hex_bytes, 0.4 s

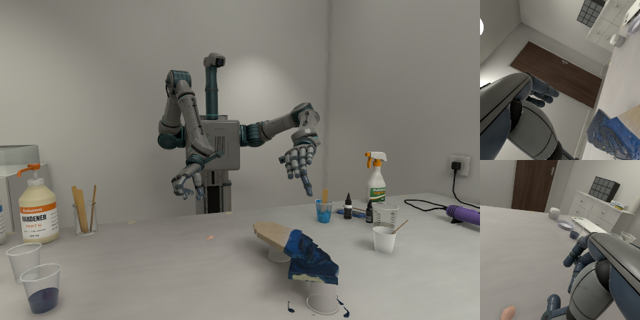R -150 232 818, 20 90 -39, -53 -24 -81, 24, tips 16 18 106, 16 78 105, 6 36 87, -9 31 78, -19 32 71. L 151 146 664, 7 76 -64, 52 53 67, 93, tips 15 10 122, 21 -103 119, 4 -105 123, -13 -106 119, -28 -102 98. Camera 342, 0 13 99, 100 1 0

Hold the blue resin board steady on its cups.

94472398988A58A9C3BD3800800800800800800800800800800800800800800800831756A9378C631CA8000800800800800800800800800800800800800800800800
